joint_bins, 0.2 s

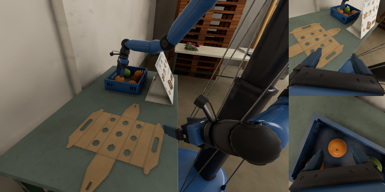R joints 54 26 59 13 -78 119, 437 -617 98, 26 3 -96, 8 -100 -1, 86. L joints 11 -12 109 55 -99 93, 372 86 197, 7 -81 -58, -100 -9 0, 94. Torso joints 842. Base. Camera 622 340 521, -33 -77 -54, -93 35 7

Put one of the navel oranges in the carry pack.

127 135 97 129 152 123 233 128 128 128 128 128 128 255 128 128 128 128
